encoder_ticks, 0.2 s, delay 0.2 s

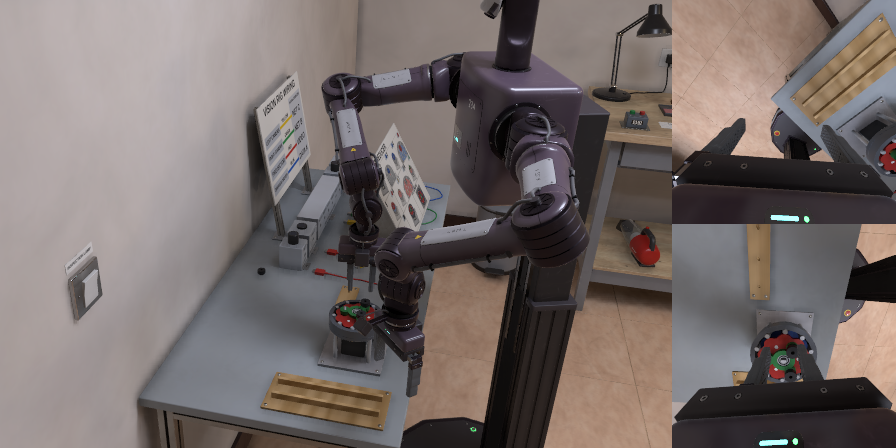R joints 81 12 -109 103 -71 -14 102, 346 5 168, 0 1 -100, -98 21 0, 38. L joints 91 76 -123 120 -61 -15 -28, 328 322 170, -1 -1 -100, 36 -93 0, 109. Torso joints 880. Base. Camera 608 1370 1069, -13 -87 -47, -99 13 3
2967,2183,803,3219,1244,1889,3210,38,3082,2910,646,3418,1351,1876,1724,109,880,0,0,2048

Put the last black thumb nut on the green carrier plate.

3011,2253,779,3237,1272,1924,2961,38,3082,2911,646,3418,1351,1876,1723,109,879,0,0,2048
